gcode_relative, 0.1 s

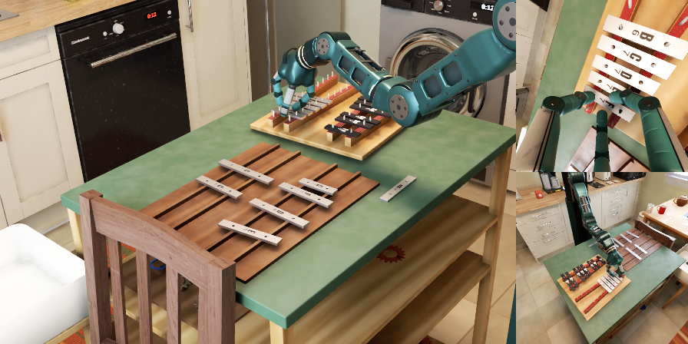R 727 122 67, 35 12 -93, -87 -33 -37, 28, tips 0 -21 152, 19 11 152, -20 12 153. Base. Camera -758 879 802, 80 -36 -48, -43 -90 -5

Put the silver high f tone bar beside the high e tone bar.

G91 G1 X0.0 Y0.0 Z0.0 A0.0 B0.0 C0.0 S30.7
M100 (thumb) 0.0 -1.3 0.6
